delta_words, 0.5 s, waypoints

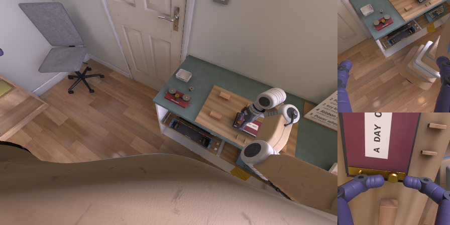R 389 610 258, 0 100 0, -45 0 -89, 25, tips 0 -21 130, 0 20 131. L -300 144 143, 56 76 32, 48 2 -88, 126, tips 0 75 146, 0 -74 147. Base. Head 8 62. Camera 668, 0 89 47, 100 0 0

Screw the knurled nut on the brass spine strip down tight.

R right 1 down 5 ccw 44 close 12t500506501i500495500 L right 0 tipaway 0 B500500500
